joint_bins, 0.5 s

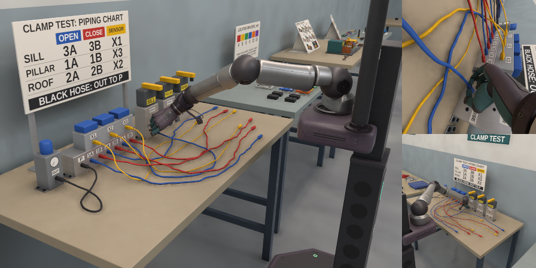R joints -40 81 -57 72 -52 -53 20, 748 181 27, 67 -13 -73, 9 99 -10, 3, tips 15 34 107, 18 58 108, 6 45 62, -10 43 55, -22 42 51. Torso joints 743. Base. Camera -214 1517 671, 45 -82 -37, -87 -49 2

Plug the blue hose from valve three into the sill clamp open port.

130 128 127 123 125 129 132 0 128 131 126 129 125 126 128 128 128 128 128 128 128 128 128 128 128 128 128
